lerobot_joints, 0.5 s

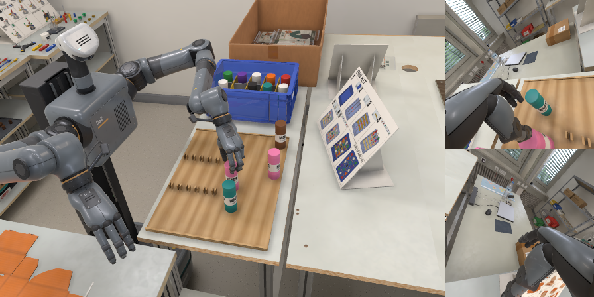R joints 77 119 -58 96 -85 78 -149, 481 -479 1228, -1 0 -100, 87 -49 -1, 96, tips 17 -13 122, 29 106 123, 6 107 125, -18 107 121. L joints 89 57 -78 113 75 -54 42, 579 -13 1067, -1 -2 -100, -77 64 -1, 50, tips 16 -13 124, 27 -80 125, 6 -80 124, -13 -41 66. Torso joints 652. Camera 957 -864 1895, -33 70 -63, 93 36 -8
{"right_j1.pos": 77.3, "right_j2.pos": 119.0, "right_j3.pos": -57.9, "right_j4.pos": 96.4, "right_j5.pos": -85.5, "right_j6.pos": 77.8, "right_j7.pos": -149.5, "right_grip.pos": 100, "right_thumb_x.pos": 16.9, "right_thumb_y.pos": -12.7, "right_thumb_z.pos": 121.9, "right_index_x.pos": 29.1, "right_index_y.pos": 106.0, "right_index_z.pos": 123.5, "right_middle_x.pos": 5.6, "right_middle_y.pos": 107.0, "right_middle_z.pos": 124.6, "right_ring_x.pos": -18.0, "right_ring_y.pos": 106.8, "right_ring_z.pos": 121.1, "left_j1.pos": 88.9, "left_j2.pos": 57.4, "left_j3.pos": -77.7, "left_j4.pos": 113.0, "left_j5.pos": 75.3, "left_j6.pos": -53.9, "left_j7.pos": 42.3, "left_grip.pos": 53, "left_thumb_x.pos": 16.4, "left_thumb_y.pos": -13.0, "left_thumb_z.pos": 123.7, "left_index_x.pos": 26.6, "left_index_y.pos": -80.2, "left_index_z.pos": 125.0, "left_middle_x.pos": 5.6, "left_middle_y.pos": -79.7, "left_middle_z.pos": 124.2, "left_ring_x.pos": -13.1, "left_ring_y.pos": -40.5, "left_ring_z.pos": 66.4, "t1.pos": 651.9}

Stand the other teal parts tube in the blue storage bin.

{"right_j1.pos": 77.3, "right_j2.pos": 118.9, "right_j3.pos": -57.9, "right_j4.pos": 96.4, "right_j5.pos": -85.5, "right_j6.pos": 77.8, "right_j7.pos": -149.5, "right_grip.pos": 100, "right_thumb_x.pos": 16.8, "right_thumb_y.pos": -12.7, "right_thumb_z.pos": 121.9, "right_index_x.pos": 29.1, "right_index_y.pos": 105.9, "right_index_z.pos": 123.5, "right_middle_x.pos": 5.6, "right_middle_y.pos": 107.0, "right_middle_z.pos": 124.6, "right_ring_x.pos": -18.0, "right_ring_y.pos": 106.8, "right_ring_z.pos": 121.1, "left_j1.pos": 91.6, "left_j2.pos": 46.1, "left_j3.pos": -80.2, "left_j4.pos": 104.1, "left_j5.pos": 72.5, "left_j6.pos": -54.3, "left_j7.pos": 45.5, "left_grip.pos": 53, "left_thumb_x.pos": 16.4, "left_thumb_y.pos": -13.1, "left_thumb_z.pos": 123.7, "left_index_x.pos": 27.0, "left_index_y.pos": -80.3, "left_index_z.pos": 124.9, "left_middle_x.pos": 5.6, "left_middle_y.pos": -79.7, "left_middle_z.pos": 124.1, "left_ring_x.pos": -13.3, "left_ring_y.pos": -40.3, "left_ring_z.pos": 66.0, "t1.pos": 652.0}
